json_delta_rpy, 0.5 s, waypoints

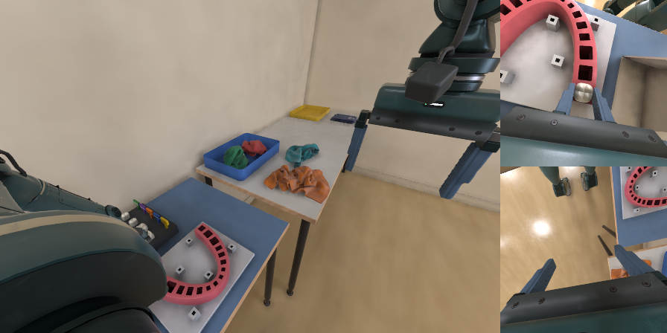R 416 5 493, 0 0 -100, 0 100 0, 110. L 177 496 67, 5 -57 -82, -100 -9 1, 32. Base. Camera 103 51 646, 70 49 -52, 58 -82 0

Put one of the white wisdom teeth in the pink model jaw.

{"right": {"position": {"x": 0.2, "y": 0.5, "z": 0.0}}, "left": {"position": {"x": 0.3, "y": 0.1, "z": 0.9}, "rotation": {"roll": 0.4, "pitch": 0.3, "yaw": 0.0}, "grip": 0.39}, "base": {"forward": 0.1, "left": 0.0, "turn_left": 0.0}}
